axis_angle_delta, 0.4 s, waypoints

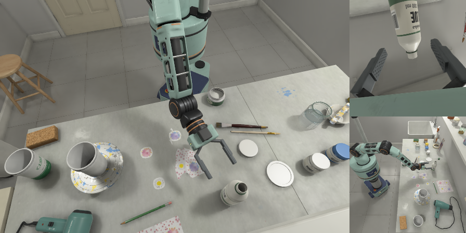R 682 563 117, 47 86 -21, -88 48 0, 80. Camera 875 542 665, -43 -31 -85, -53 85 -4

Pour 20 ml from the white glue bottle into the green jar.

position: 2.3 4.6 -1.2; rotation: -0.68 -0.49 0.55 0.1
